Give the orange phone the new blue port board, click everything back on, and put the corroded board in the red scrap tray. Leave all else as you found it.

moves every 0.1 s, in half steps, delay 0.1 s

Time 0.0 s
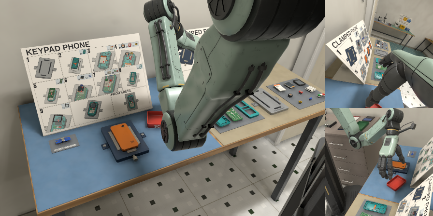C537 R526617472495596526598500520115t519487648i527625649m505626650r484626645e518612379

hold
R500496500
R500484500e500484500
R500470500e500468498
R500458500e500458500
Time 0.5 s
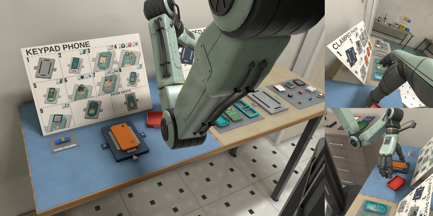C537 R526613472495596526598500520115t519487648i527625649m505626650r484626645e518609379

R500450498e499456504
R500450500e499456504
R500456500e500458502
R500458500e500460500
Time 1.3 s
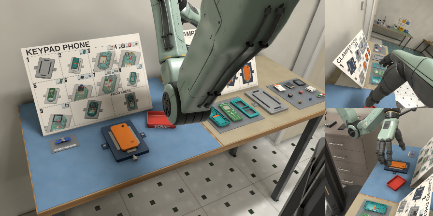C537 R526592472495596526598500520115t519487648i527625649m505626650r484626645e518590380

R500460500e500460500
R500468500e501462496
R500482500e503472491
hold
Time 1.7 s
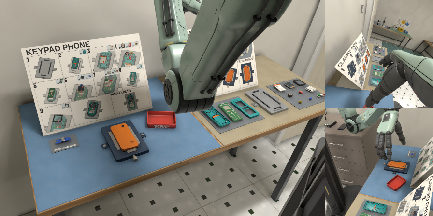C537 R526586472495596526598500520115t519487648i527625649m505626650r484626645e518582379

R500500498
hold
hold
hold
Rm500499500
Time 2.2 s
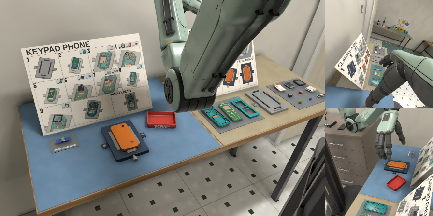C537 R526587472495596526598500520115t519487648i527625649m505626650r484626645e518582379

Ri498500500m500482499r500490501
Ri495500500m500452485r500456495
Ri493500499m502436458r502427464
Rm503449445r503438441
Rm503476457r503469446
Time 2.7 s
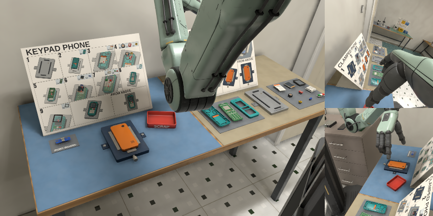C537 R526587472495596526598500520089t519487648i521625649m506566622r484563626e518582379

Rr501494472
Rm500499494r500498491
Rr500500494
hold
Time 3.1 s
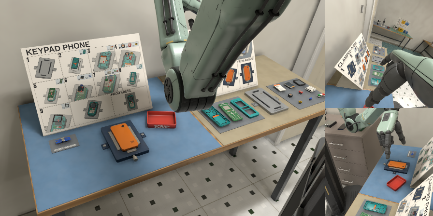C537 R526587472495596526598500520083t520487647i520625648m508553590r486547582e518582379

R500500500
hold
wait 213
R495508493500486498500t500502501i499491502
R490518488499472496500t500506501i500488502
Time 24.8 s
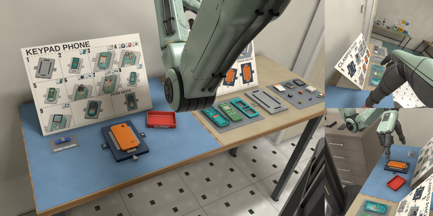C537 R526587471494596526597499524082t520487648i520623649m508553590r486548580e519583377

R489522484499466496500t500509501i500486501
R489522484499466496500t500511501i500488500
R489522484499466494500t500509501i500490500
R487522486499466494500t500506499i500490495
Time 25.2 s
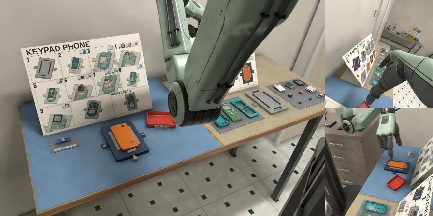C537 R523592468492597523588496548060t520500650i520606650m508553590r486548580e522587367

R487522486499466496500t500505498i500489489
R489522484499468496500t500507499i500495493
R489522484499468496500t500509500i501497493
R487520484499466496500t500509495
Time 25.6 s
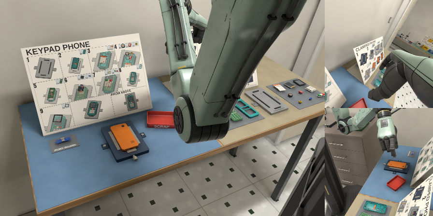C537 R521597465490598520575494566049t520506649i520596641m508553590r486548580e525589358

R487520486499466496500t500511488i500498497
R487522486499466496500t501513496i500492498m500499498r500500499
R489522484499466496500t500498502i499500500m500500499r500501500
R489522484499468496500t500499497i500502500r500500501
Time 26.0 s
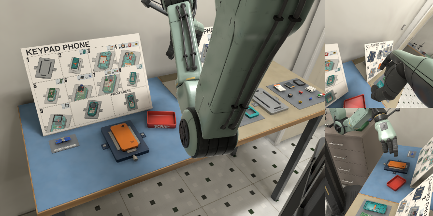C537 R518602461489598516554492584032t520520642i521590637m508552589r486548579e527591350

R487520484499468496500t499505495i500497499r500500499
R487520486499466496500t500518492i502486496m500500496r500500496
R487520486499466496500t500500497i500501500m500500501r501500500
R487520484499468496500t500494498i499507501r500500502
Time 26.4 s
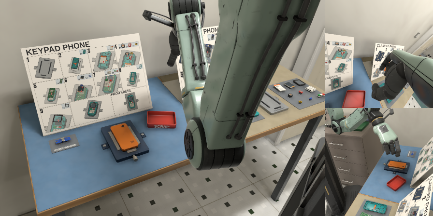C537 R515606458489599512531492595021t520528638i522584635m508553587r487549577e529591344

R485520484497468496500
R485520484497466496500
R487520484499466496500
R487522484499466496500t499499500
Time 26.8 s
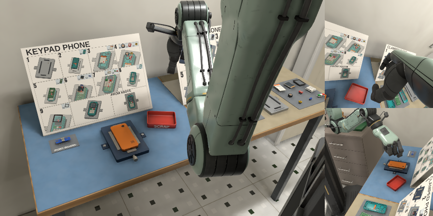C537 R512611454490599508505492600036t520518636i520594637m508553590r487548580e529592340

R487522484497468496500t501500500
R485520484497468496500t501500500
R485520484499466496500
R487520484499466496500
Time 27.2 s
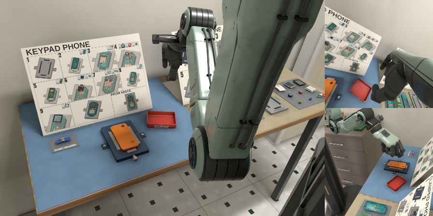C537 R509616450492600504476494597036t521518636i520594637m508553590r487548580e529592339

R487520482504468497500
R484522480510468500500
R484524478513470502500
R484522478513470502500
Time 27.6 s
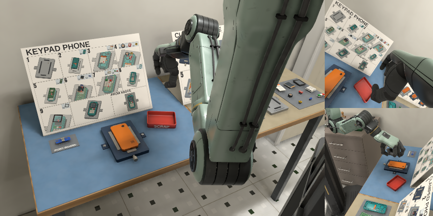C537 R506620446492599508455490589036t521518636i520594637m508553590r487548580e530592334

R484522478513468502500
R484524478514468502500
R484524478514470502500
R486524478512470500500
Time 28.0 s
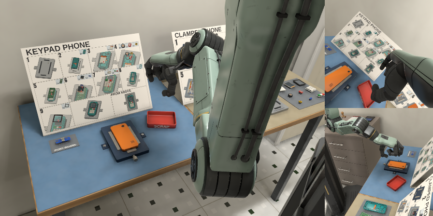C537 R502625442489598516436481574036t521518636i520594637m508553590r487548580e529591329

R486522480513470502500
R484524478513468502500
R484524478512468500500
R484522478512470500500
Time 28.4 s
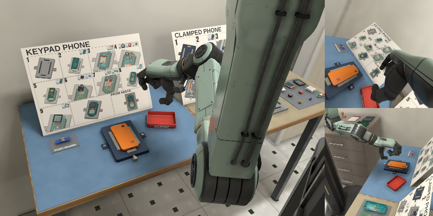C537 R498630437484596522420474554036t521518636i520594637m508553590r487548580e529591327

R484522478513470502500
R484522480513468502500
R484522480513468502500
R484522480513468502500
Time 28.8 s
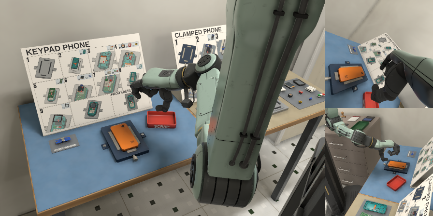C537 R495635433477593528410469531036t521518636i520594637m508553590r487548580e528591327

R484524480512468500500
R484522478512470500500
R484522478513470502500
R484522478512468500500
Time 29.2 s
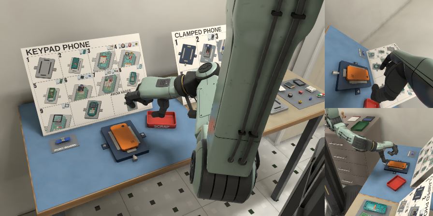C537 R491640428470590531406467505036t521518636i520594637m508553590r487548580e529591329

R484522480510468500500
R484522480511468502500
R484522480513468502500
R484520480512470500500
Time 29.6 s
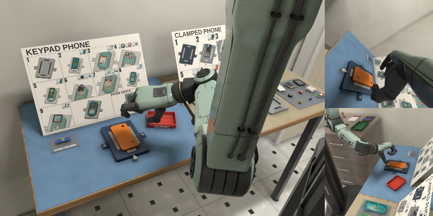C537 R486645423460586531409467475036t521518636i520594637m508553590r487548580e529592333

R487518482510472500500
R487518484508476501500
R492512489506484501500
R497504496502492500500
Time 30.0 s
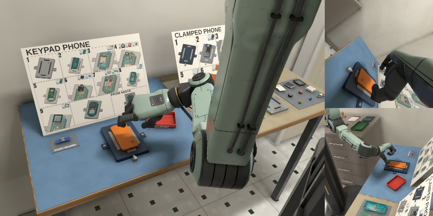C537 R484649420455584530415469459036t521518636i520594637m508553590r487548580e529592336

R500500500
hold
hold
R498504498492498489500
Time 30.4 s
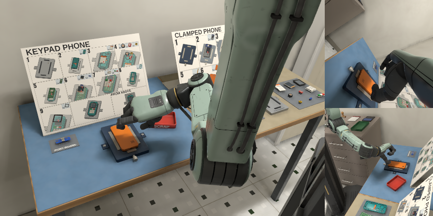C537 R483649420454584529415469457036t521518636i520594637m508553590r487548580e529592337

R495510497482496479500
R493512497477496475500
R494512499477496475500
R493510497478496477500
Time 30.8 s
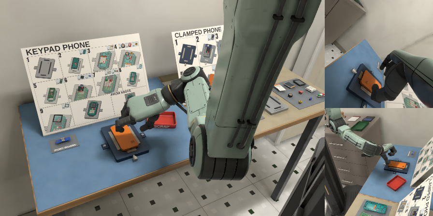C537 R483652419469594515412478458036t521518636i520594637m508553590r487548580e529591343

R495510497476494478500
R495512497477494475500
R493514497477496475500
R493514497478496477500
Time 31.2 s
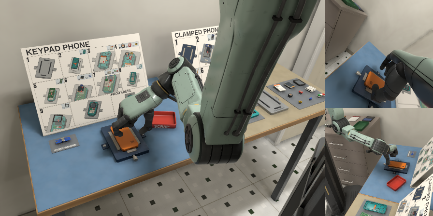C537 R483655417485599499411486458036t521518636i520594637m508553590r487548580e527591352

R494512499478496477500
R493514497477494475500
R495514497477494475500
R495514497478496477500
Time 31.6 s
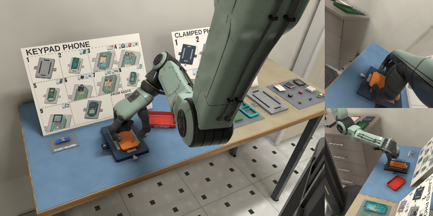C537 R482658416503598482410495456036t521518636i520594637m508553590r487548580e523588363

R495512497480496481500
R496508499488498488500
R498502500495500495500
R500500500500500498500
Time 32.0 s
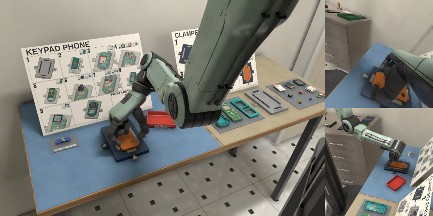C537 R482660415516594470411500454036t521518636i520594637m508553590r487548580e520586371

hold
R500500498
hold
hold
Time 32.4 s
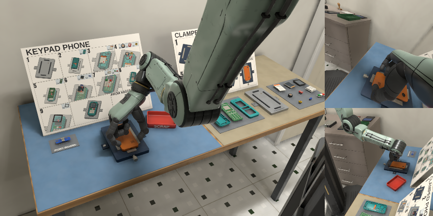C537 R482660415516594470411501454036t521518636i520594637m508553590r487548580e520586370

hold
R502516500
R502530500
R500528500
R500518500
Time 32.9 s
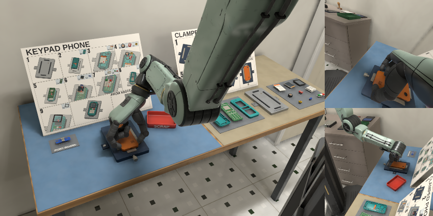C537 R482664414516594470411501454036t521518636i520594637m508553590r487548580e520585372

R500508500500500502500
R498504502t499500500
Ri499500501
Rt499502500i499499500
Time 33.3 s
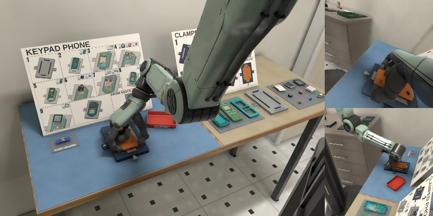C537 R482665414516594470411500454036t521518636i521594638m508553590r487548580e520585372

Rt499505499i500496499m500500498r500500498
Rt499507499i500494499m500499496r500500496
Ri500494499
Ri500495499m500500496r500500496
Rm500500496r500500497
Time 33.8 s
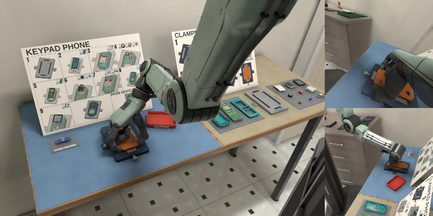C537 R482666414516594470411500454034t521519636i521593637m508552586r487549576e520585372

Rm500500496r500500497
Rt500508499i501493498m500500496r500501497
R498494502t500515497i501486496m500500496r500501497
R498488502t501523495i503479494r500501497
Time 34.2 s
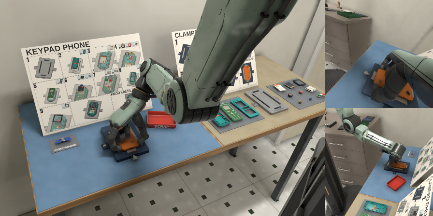C537 R482665415516594470411500454034t521519636i521592637m508552580r487549572e520585372

R500490500i503479494m500501497r500501497
R500498500t501519495i503483494
Ri503482493m500501498r500501498
R500498498t501519494i503481493m500501498r500501499
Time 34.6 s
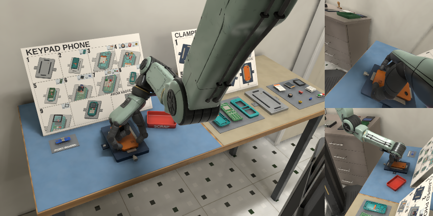C537 R482664415516594470411500454030t522522635i521590636m508553577r486551568e520585372

Rt501520494r500501499
hold
R500496500
hold
hold
R500494500500500500500
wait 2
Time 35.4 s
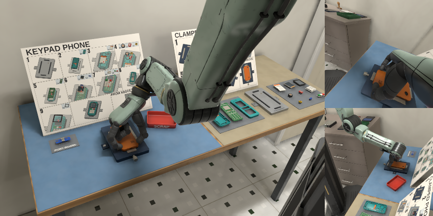C537 R482663415516594470411500455030t521522635i521590636m508554576r486551568e520585372

R500498498
hold
hold
hold
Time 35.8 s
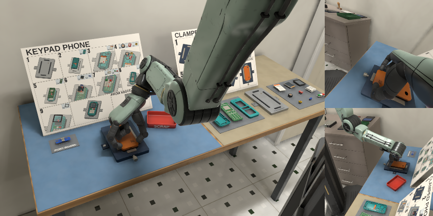C537 R482663415516594470411500454030t521522635i521590636m508554576r486551568e520585371

hold
R502498500
R500496500
hold
R500498500
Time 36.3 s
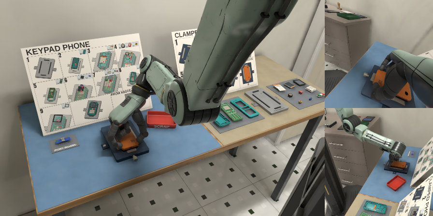C537 R482662415516594470411500454030t521522635i521590636m508554576r486551568e520585371

R500498500
R500496500
hold
R500498500
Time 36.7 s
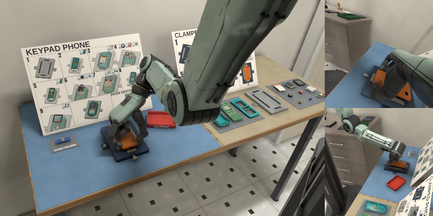C537 R482662415516594470411500454030t521522635i521590636m508554576r486551568e520585371

R500498500
R500498500
R500498500
R500496500
